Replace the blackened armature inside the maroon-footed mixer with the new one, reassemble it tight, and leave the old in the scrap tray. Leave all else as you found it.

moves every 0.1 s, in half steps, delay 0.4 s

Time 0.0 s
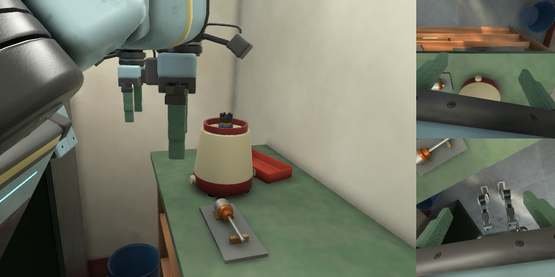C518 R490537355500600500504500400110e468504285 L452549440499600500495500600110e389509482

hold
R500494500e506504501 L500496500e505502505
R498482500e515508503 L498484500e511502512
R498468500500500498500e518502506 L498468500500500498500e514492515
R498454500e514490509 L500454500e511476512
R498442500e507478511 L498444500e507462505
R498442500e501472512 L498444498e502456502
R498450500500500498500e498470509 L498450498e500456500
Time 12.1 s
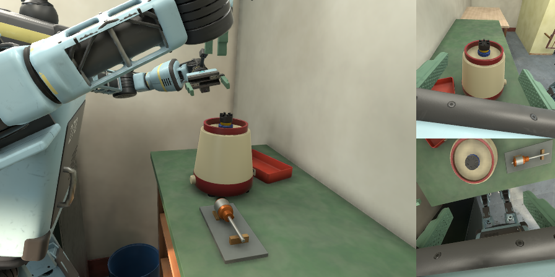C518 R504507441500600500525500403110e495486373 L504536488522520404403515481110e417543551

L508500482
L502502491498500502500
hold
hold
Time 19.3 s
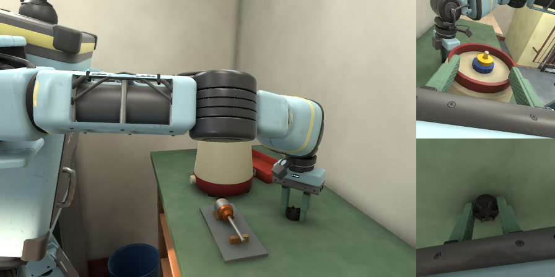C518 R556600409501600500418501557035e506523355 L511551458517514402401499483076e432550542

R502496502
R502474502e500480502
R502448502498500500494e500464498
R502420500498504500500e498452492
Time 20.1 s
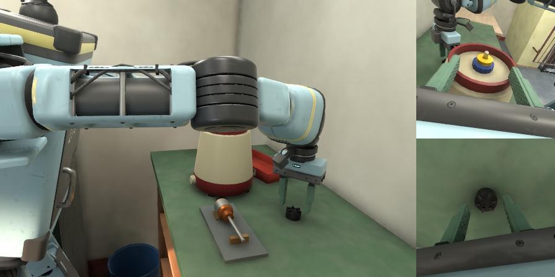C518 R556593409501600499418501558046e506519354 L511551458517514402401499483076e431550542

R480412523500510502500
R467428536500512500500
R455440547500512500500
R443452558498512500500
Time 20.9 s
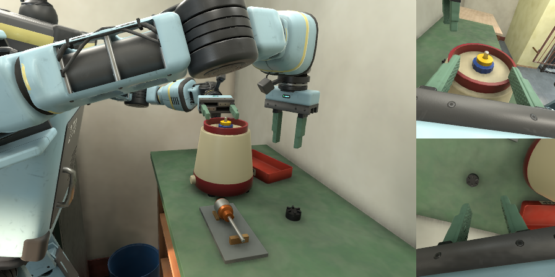C518 R547555418501600500429500570046e503499354 L511551458516514402401499483076e432550542

R429468575500510500500
R427470576500510500500
R432474571500510500500
R452502550500510502500
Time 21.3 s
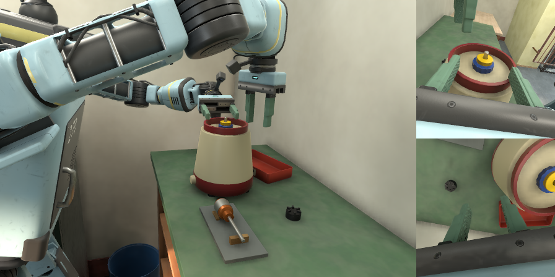C518 R531547433500600500435500576046e500492362 L511551458516515402401499483076e432550542

R475530526500508502500
R494532510
R501512504500502500500
hold
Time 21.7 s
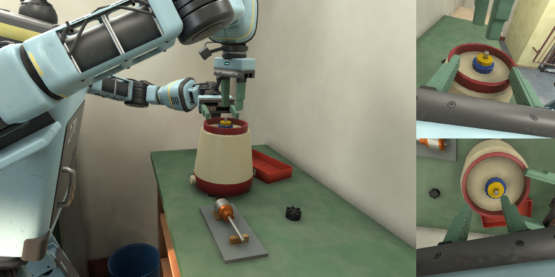C518 R516541448501600499441501581046e495487374 L511551458516514402401499483076e432550542

R502502500
R502504500
R502518500
R500534500
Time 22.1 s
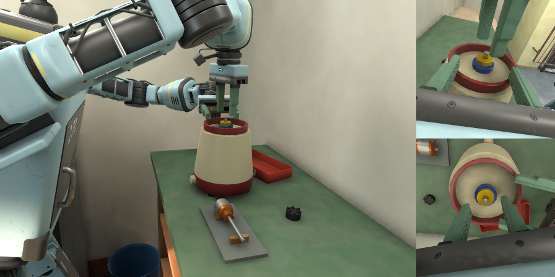C518 R514546451500600499444501583046e495488377 L511551458516514402401499483076e431550542

R500538500
R502530500
R502518502
hold
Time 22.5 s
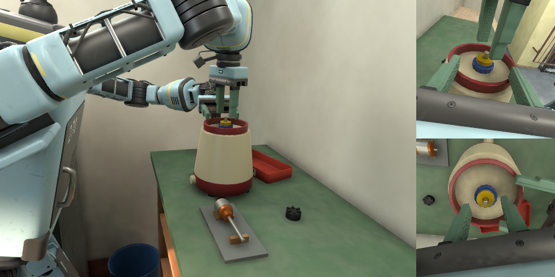C518 R514548450500600499444501583046e495489377 L511551458516515402401499483076e432550542

hold
R502500500502500500460
R502502500502500500460
R502500500500500502460
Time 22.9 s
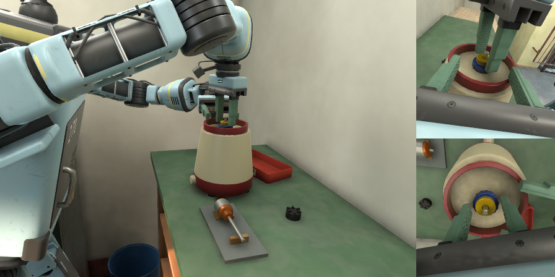C518 R514553450500600499444501583046e496491376 L511551458516514402401499483076e431550542

hold
hold
hold
hold
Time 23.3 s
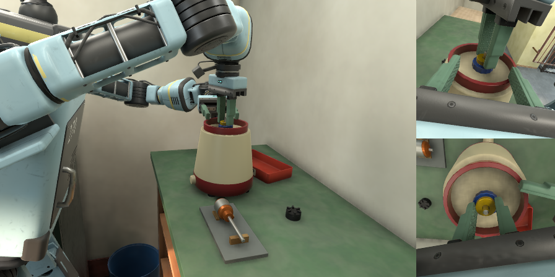C518 R514553450501600500444500583028e496491376 L511551458516515402401499483076e431550542

R502502502
hold
R504502501
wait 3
R502494502
R502486502
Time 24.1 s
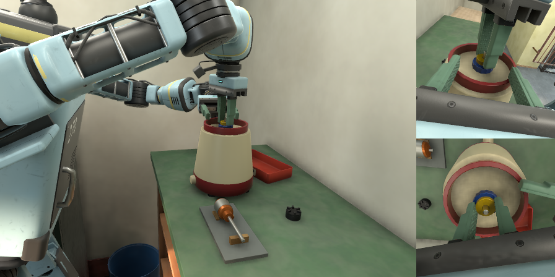C518 R514553450500600500444500583028e496491376 L511551458517515402401499483076e432550542

R500478502
R500476500
R502476500
R502472502
R502460502
R505454495500502500500
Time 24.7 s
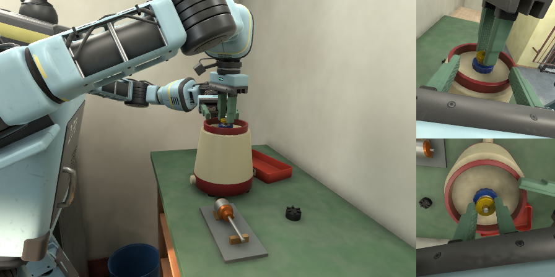C518 R514551451500600500444500583028e496491376 L511551458517514402401499483076e431550542

R520480469500510500500
R536510441500520500500e511492448
R548530420500526500500
R550536413500528500500
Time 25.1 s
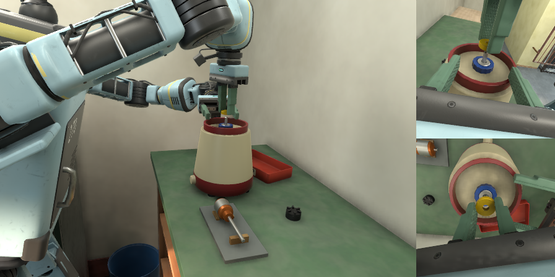C518 R514544451500600500444500583028e495488376 L511551458517515402401499483076e431550542

R552540413498528500500
R552540413498528500500
R552538413500530500500
R550540413500530500500
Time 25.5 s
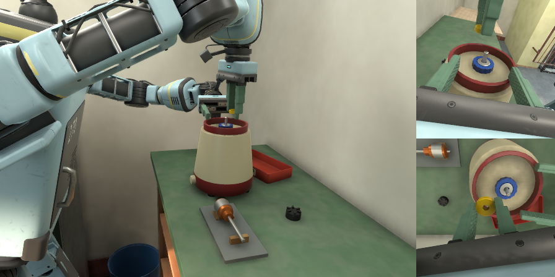C518 R520544440500600500455500589028e496486367 L511551458517514402401499483076e431550542

R546548422500528500500
R541556434500528500500e505520458
R531566448500530500500
R522576462500530500500
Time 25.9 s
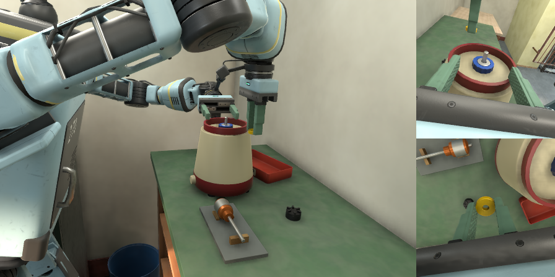C518 R531552421500600500475500597028e499490351 L511551458517514402401499483076e431550542

R514590479500528500500
R508602490498528500500
R503606497500528500500
R502604502500526500500
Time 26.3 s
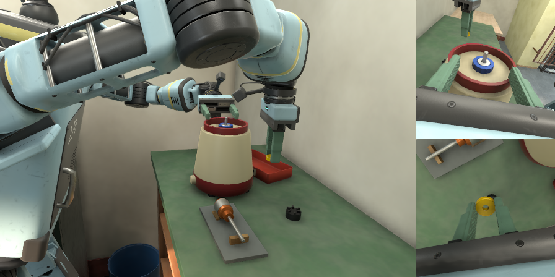C518 R539564406500600500496500600028e501495341 L511551458517514402401499483076e432550542

R500590502500516500500
R500570502500508500500e505530515
R502544502
R502526502
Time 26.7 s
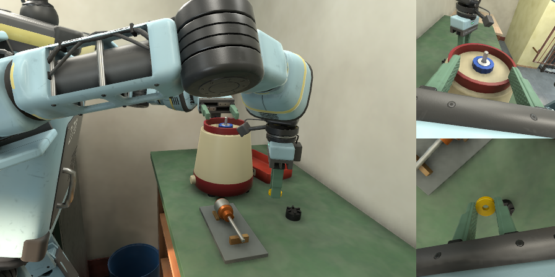C518 R541585402500600500518500598028e503504341 L511551458517514402401499483076e432550542

R500514500
R500506500
R500506500500500500500
hold
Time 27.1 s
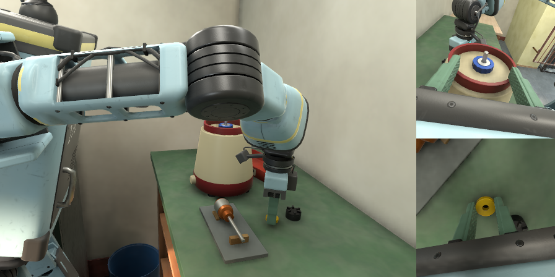C518 R541600403500600500526500597028e505511344 L511551458517515402401499483076e431550542

hold
hold
R500504500500500500518
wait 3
R502496502
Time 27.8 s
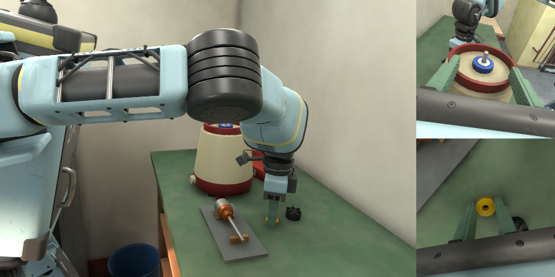C518 R541601403500600500526500597028e505512344 L511551458517514402401499483076e432550542

R502472502
R502444500500504500506
R502416500500516500500
R500400502500528500500
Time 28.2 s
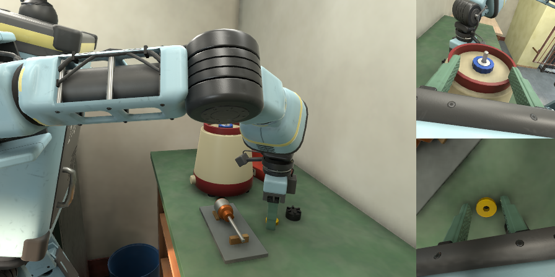C518 R541601403500600500526500597046e505512344 L511551458517514402401499483076e431550542

R497394507500534500500
R493400514500534502500
R485412532500534502500e484444520
R474424551498536500500e485450536
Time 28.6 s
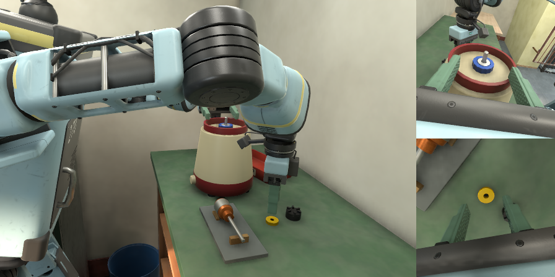C518 R541587403501600500534500594052e504506342 L511551458517515402401499483076e431550542

R464436569498536500500e486458548
R457446581500534500500e489466560
R454452588500534500500e484466567
R452454589500536502500e482468574
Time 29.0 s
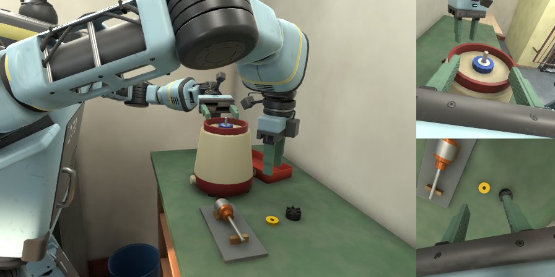C518 R538566407500600500557499582052e500494342 L511551458517515402401499483076e431550542

R453450590500536502500e477470571
R453454590500534500500
R453456590500534500500
R456456586502534500500
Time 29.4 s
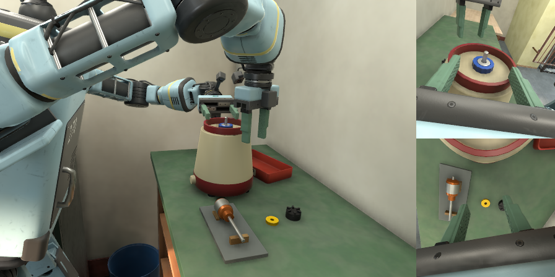C518 R529554425501600500576500565052e498486355 L511551458516515402401499483076e432550542

R468494560500532500500
R483526533500526500500
R495530513500516502500
hold
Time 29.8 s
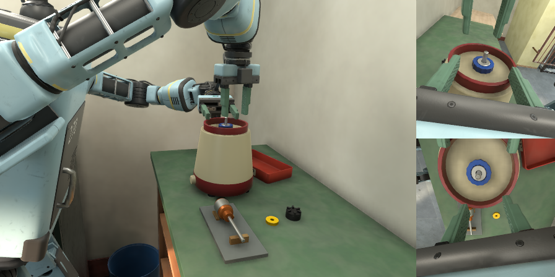C518 R518544444500600500590500543052e492480371 L511551458516514402401499483076e432550542

hold
hold
R502510500500512500500
R502520500500524500500
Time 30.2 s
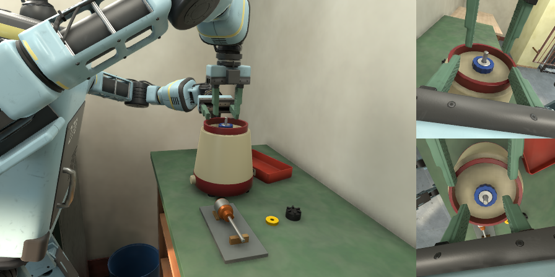C518 R514546451500600500596500528052e489480379 L511551458516514402401499483076e432550542

R500532502500522500500
R502538502500512500500
R502538500500506500500
R502530500
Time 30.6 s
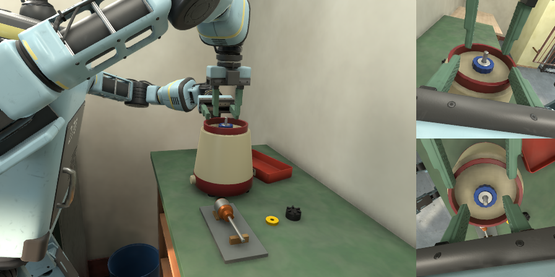C518 R514548451500600500598500522052e489480379 L511551458516515402401499483076e432550542

R502518500
R502506502
hold
R502500502500500500460
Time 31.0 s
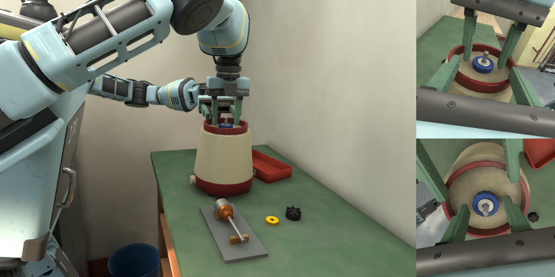C518 R514555451500600500599500513052e490482380 L511551458516514402401499483076e432550542

R502502500500500500460
R502502500500500500460
R502502500500500500461
hold
hold
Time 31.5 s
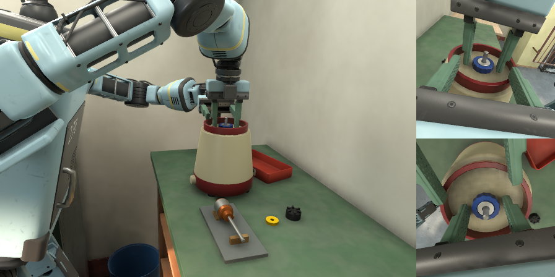C518 R514556451500600500599500513051e491483380 L511551458516515402401499483076e432550542

R502502500500474500500
R502502500500446500500
R502502500500420500500
R502500502500402500500
R502500502500394500500
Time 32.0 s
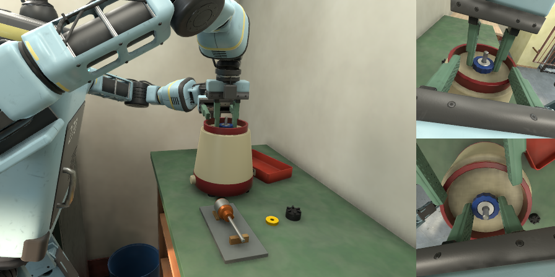C518 R514556451500600500599500513039e491483380 L511551458516514402401499483076e432550542

R502500502500392500500
R502500502500392500500e509516494
R502500502500394500500
R502500502500394500500
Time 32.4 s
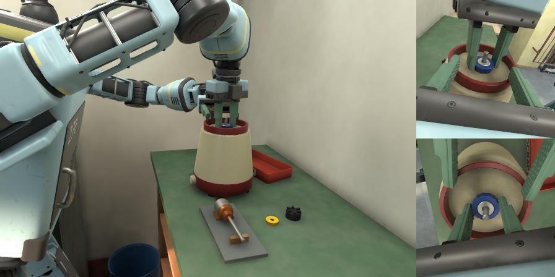C518 R514556451500600500578500563039e493486378 L511551458516514402401499483076e432550542

R502500502500392500500
R502500502500392500500
R502500502500394500500
R502500502500394500500
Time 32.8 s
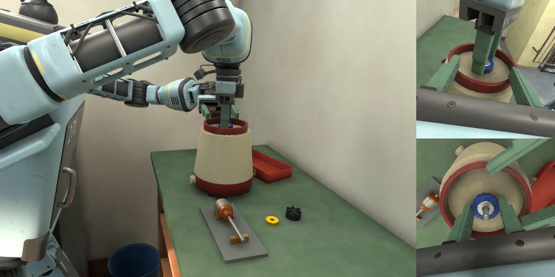C518 R514556451500600500510500599039e496490377 L511551458516515402401499483076e431550542

R502500502500392500500
R502500502500392500500e504510499
R500500502500394500500
R501500504500394498500
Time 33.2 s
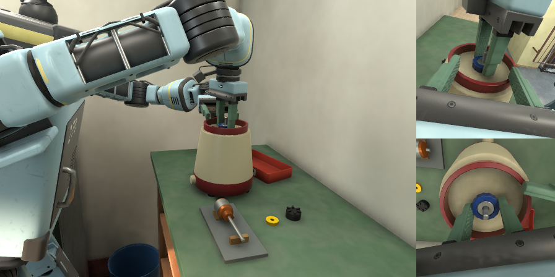C518 R514556451500600500436500577039e498495376 L511551458516515402401499483076e431550542

R501500504500392500500
R501500504500392500500
R500500502502392500500
R500500502502392500500
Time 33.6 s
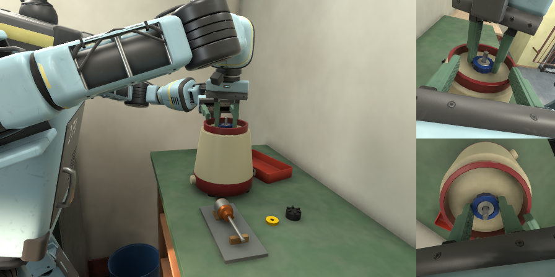C518 R514556450500600500400500509039e499498375 L511551458516514402401499483076e432550542

R500500502500394500500
R500500502500394500500e502506500
R500500502500392500500
R500500502500392500500
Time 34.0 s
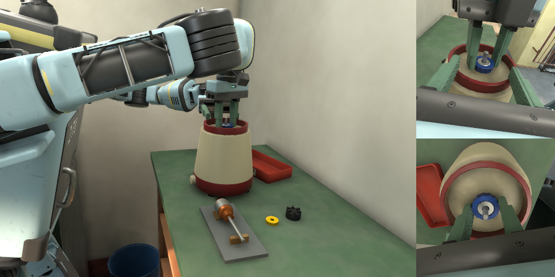C518 R514556450500600500424500435039e500502375 L511551458516515402401499483076e431550542

R500500502500392500500
R500500502500392500500
R500500502500396500500
R500500502500412500500
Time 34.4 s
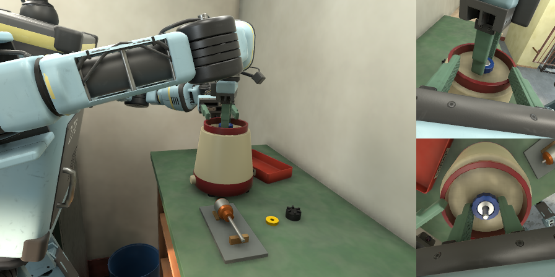C518 R514556451500600500492500400039e501504375 L511551458516514402401499483076e432550542

R500500502500432500500
R500500502500462500500
hold
hold
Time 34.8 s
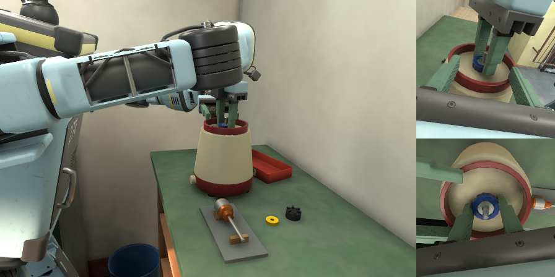C518 R514556451500600500565500424039e501507375 L511551458516514402401499483076e432550542

R500500502500500500513
hold
hold
hold
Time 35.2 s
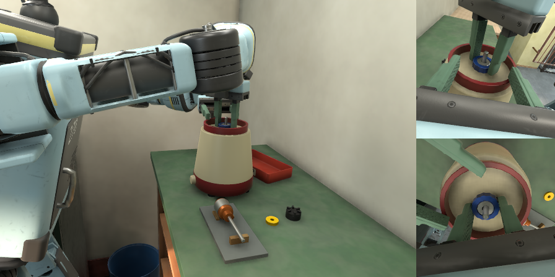C518 R514556451500600500586500449039e502507375 L511551458516515402401499483076e432550542

R502502500500504500500
R502502500500526500500
R502502500500554500500e498490498
R502500500500584500500
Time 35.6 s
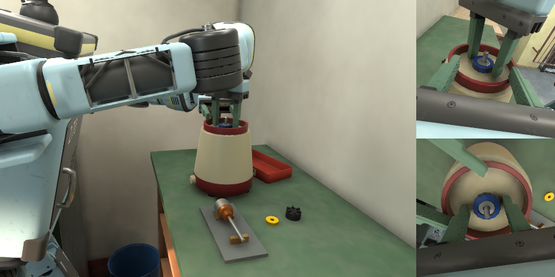C518 R514556451500600500586500449052e502507375 L511551458516514402401499483076e432550542

R502500502500604502500
R502502502502612502500
R502502502500612500500
R502500500500612500500e496484499
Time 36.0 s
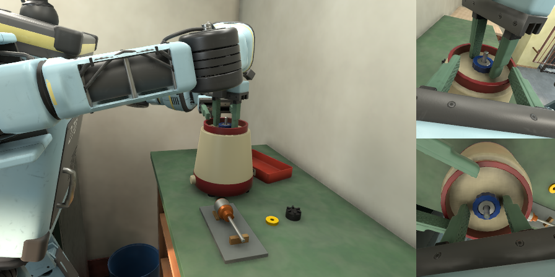C518 R514556451500600500574500433052e501507375 L511551458516514402401499483076e432550542

R502500500500612500500
R502500500500614500500
R502502502500614502500
R502500502500612500500
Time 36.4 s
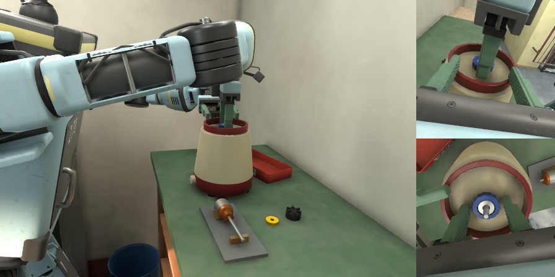C518 R514556451500600500504500400052e501505375 L511551458516514402401499483076e432550542

R502502502500612500500e495484497
R500502500502612500500
R502500500500614500500
R502500500500614500500
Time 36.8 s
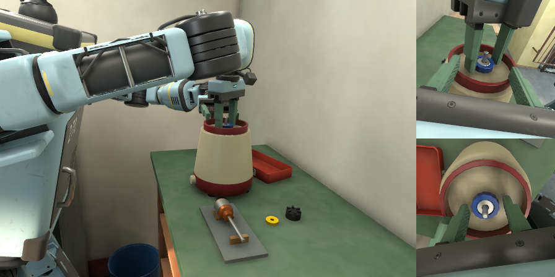C518 R514556451500600500429500430052e500502375 L511551458516514402401499483076e432550542

R502502502500612500500e493480504
R502502502500612500500
R502500502500614500500
R502500500500614500500
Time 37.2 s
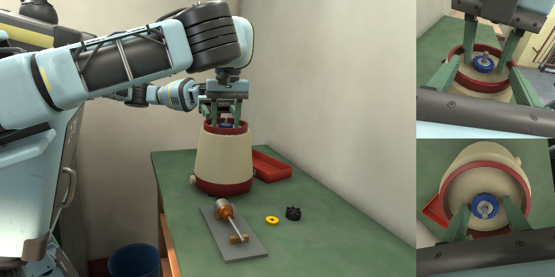C518 R514556451500600500400500506052e499499375 L511551458516514402401499483076e432550542

R502500500500612500500
R502500500502612500500e489474505
R502502502502614500500
R502502502500612502500
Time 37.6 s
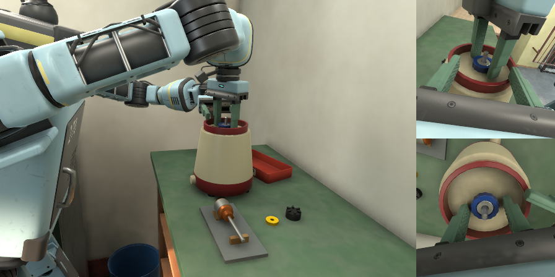C518 R514556451500600500437500578052e498495376 L511551458516514402401499483076e432550542

R502502500500612502500
R502500500500612500500
R500500500500610500500
R502502502500594500500
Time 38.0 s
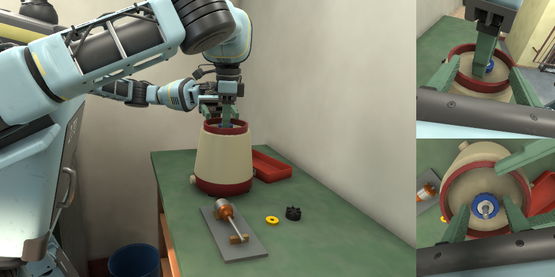C518 R514556451501600500516499599052e495490377 L511551458516515402401499483076e432550542

R502502502500572500460
R502502502500540500460
R502500500500514502460
R502500500500502502490
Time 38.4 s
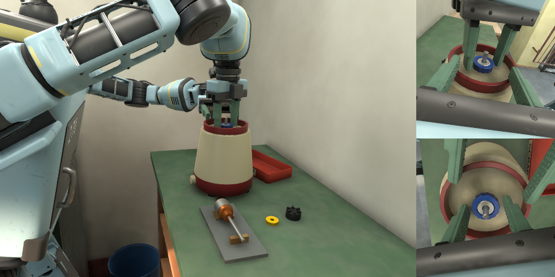C518 R514556451500600500583499555052e493486378 L511551458516515402401499483076e432550542

R502500500500494500490
R502500500500472500490
R502500500498446500500
R502500500498418500500
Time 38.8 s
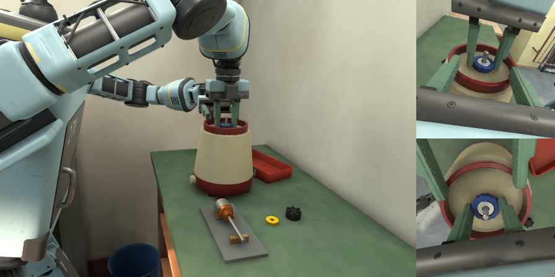C518 R514556451500600500597500524039e492484379 L511551458516514402401499483076e432550542

R502500500500398500500
R502500500500388500500e511516493
R502500502498386500500
R502500502498388500500
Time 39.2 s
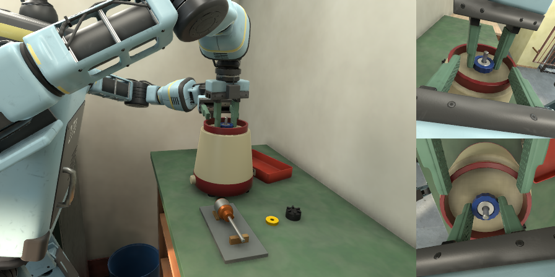C518 R514556451500600500590500543039e493485379 L511551458516514402401499483076e432550542

R502500502500388500500
R502500502500386500500
R502500502500386498500
R502500502500388498500
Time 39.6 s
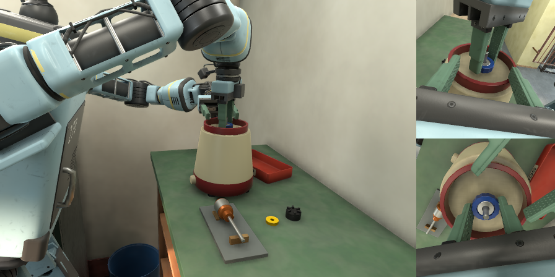C518 R514556451500600500533500595039e495489377 L511551458516514402401499483076e432550542

R502500502498388498500
R503500503500386498500
R503500503500386498500e502510502
R503500503500388498500
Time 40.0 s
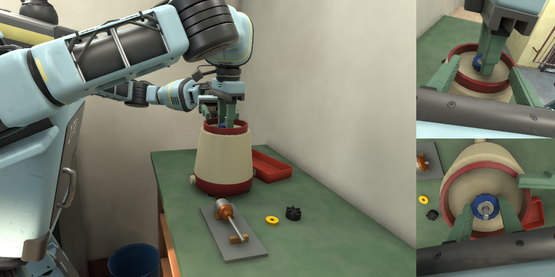C518 R514556450500600501452499588039e498494376 L511551458516515402401499483076e432550542

R501498504500388498500
R501498504500386498500
R501498504500386498500
R501498504502386498500
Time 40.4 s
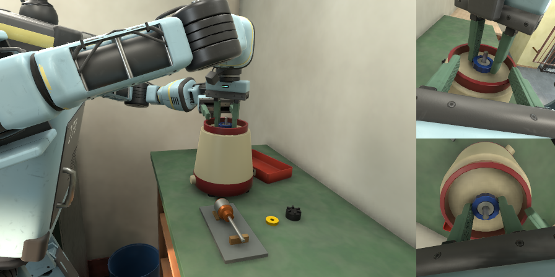C518 R514556450499600500403499523039e499498375 L511551458516515402401499483076e432550542

R501498504502386500500
R501498504502386500500
R500498502502388500500e502504498
R500498502502388500500
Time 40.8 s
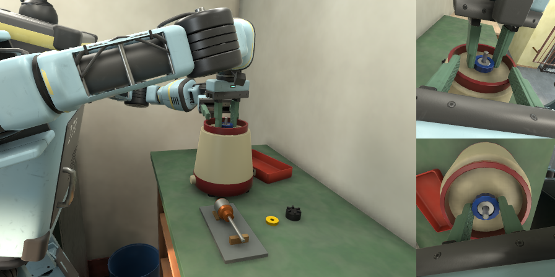C518 R514556450500600500417500444039e500502375 L511551458516515402401499483076e431550542

R500498502502386500500
R500498502500386500500
R500498502500390500500
R500498502500406502500
